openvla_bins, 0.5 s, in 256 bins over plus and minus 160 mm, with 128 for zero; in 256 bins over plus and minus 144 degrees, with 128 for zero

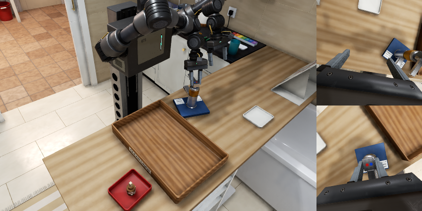R 197 -121 1191, 5 93 38, -96 15 -23, 33. L 342 -256 1288, 18 89 41, -78 38 -49, 110. Base. Camera 1728, 5 -74 -67

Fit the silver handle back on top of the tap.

128 130 130 128 128 128 113 128 128 128 128 128 128 254 128 128 128
